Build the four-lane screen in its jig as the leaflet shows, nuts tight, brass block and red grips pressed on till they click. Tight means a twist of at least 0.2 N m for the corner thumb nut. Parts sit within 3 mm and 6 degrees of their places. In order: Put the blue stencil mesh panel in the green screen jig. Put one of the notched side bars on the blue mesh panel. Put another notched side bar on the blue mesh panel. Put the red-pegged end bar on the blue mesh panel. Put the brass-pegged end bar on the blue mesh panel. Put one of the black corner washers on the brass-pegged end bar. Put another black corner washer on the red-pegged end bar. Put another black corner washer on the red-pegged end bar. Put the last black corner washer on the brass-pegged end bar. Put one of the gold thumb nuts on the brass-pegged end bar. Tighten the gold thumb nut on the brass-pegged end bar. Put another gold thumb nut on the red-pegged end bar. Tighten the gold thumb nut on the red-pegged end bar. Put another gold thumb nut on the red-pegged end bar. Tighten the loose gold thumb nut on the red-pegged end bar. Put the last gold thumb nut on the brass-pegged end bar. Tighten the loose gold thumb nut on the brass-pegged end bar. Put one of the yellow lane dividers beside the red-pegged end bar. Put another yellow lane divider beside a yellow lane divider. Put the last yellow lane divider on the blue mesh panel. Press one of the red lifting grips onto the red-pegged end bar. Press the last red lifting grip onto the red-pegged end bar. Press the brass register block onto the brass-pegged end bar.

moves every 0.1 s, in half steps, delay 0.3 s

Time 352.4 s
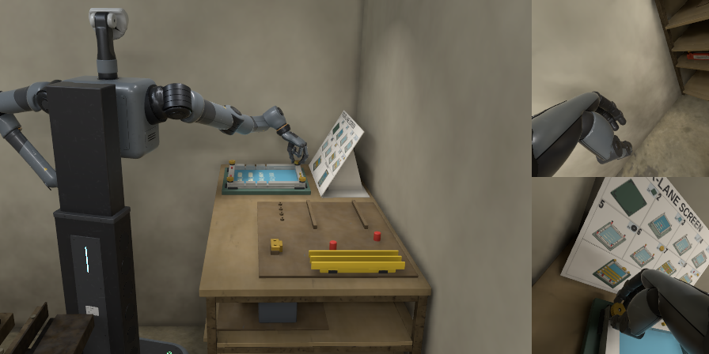C519 R536669805500600500594500467017t516530623i525564625m506563624r486543556e466610736 L322708760501600501476501403030t517476624i526430625m506430625r487459566e252597733

R502498499t500499500i500501500m500501500
Rt500499500i500502500m500502500
Rt500499500i500503500m500503500
Rt501496500i500505500m500505500r500499502
Rm500503500r500499505
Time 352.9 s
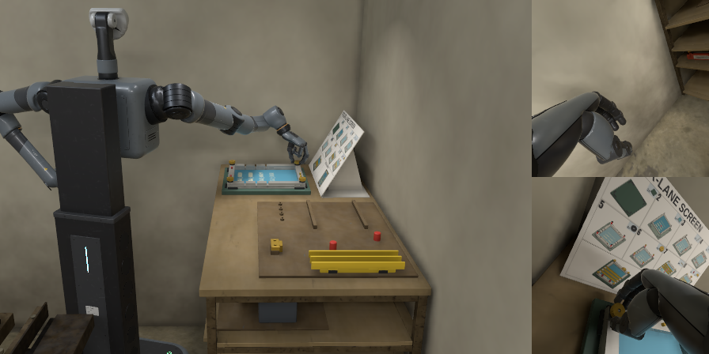C519 R537669805500600500594500467022t515527623i525565625m506565624r486543556e466610736 L322708760500600501476501403030t517476624i526430625m506430625r487459566e252597733

R498500501500494500500t501497500i500502500r500499505
R498502501500472500500t501499500m500501501r500499505
R500502497500452500500t501500500r500499505
R501500494500440500500m500501500r500499505e547552417
